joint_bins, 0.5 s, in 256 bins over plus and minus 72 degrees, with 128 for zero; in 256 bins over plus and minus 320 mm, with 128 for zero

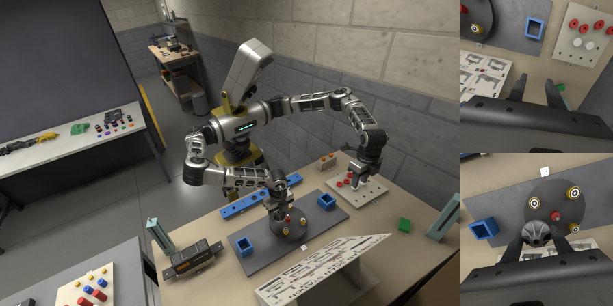R joints 103 21 -114 95 102 -70 70, 443 -62 911, 0 0 -100, 2 100 0, 55. L joints 107 37 -107 71 105 -88 31, 544 247 1009, -1 0 -100, 1 100 0, 37. Torso joints 402. Base. Camera 886 -368 1685, -75 26 -61, 43 89 -16

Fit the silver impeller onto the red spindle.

122 113 127 118 127 132 134 98 128 128 128 128 128 128 128 87 128 128 128 128
